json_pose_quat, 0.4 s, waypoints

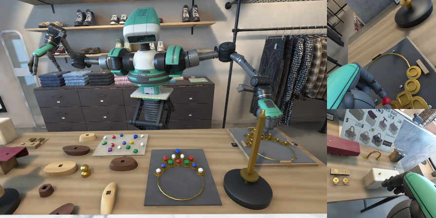R 449 -390 312, 0 0 -100, 94 -34 0, 96, tips 15 -12 123, 21 106 124, 4 106 125, -13 107 122, -28 104 102. L 362 668 56, 1 -1 -100, -94 -35 0, 4, tips 15 -33 125, 16 -59 125, 6 -44 65, -10 -43 57, -22 -41 52. Base. Camera 1066 451 421, -88 -29 -38, -30 95 -3
{"right": {"position": [0.449, -0.390, 0.312], "rotation": [0.000, -0.819, -0.574, 0.002], "gripper": 0.096, "thumb": [0.015, -0.012, 0.123], "index": [0.021, 0.106, 0.124], "middle": [0.004, 0.106, 0.125], "ring": [-0.013, 0.107, 0.122], "little": [-0.028, 0.104, 0.102]}, "left": {"position": [0.362, 0.668, 0.056], "rotation": [0.003, 0.822, -0.569, 0.007], "gripper": 0.004, "thumb": [0.015, -0.033, 0.125], "index": [0.016, -0.059, 0.125], "middle": [0.006, -0.044, 0.065], "ring": [-0.010, -0.043, 0.057], "little": [-0.022, -0.041, 0.052]}, "base": [0.000, 0.000, 0.000]}

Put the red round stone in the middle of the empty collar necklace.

{"right": {"position": [0.449, -0.391, 0.312]}, "left": {"position": [0.356, 0.670, 0.045], "gripper": 0.000, "thumb": [0.016, -0.041, 0.122], "index": [0.017, -0.052, 0.123], "little": [-0.021, -0.041, 0.052]}}
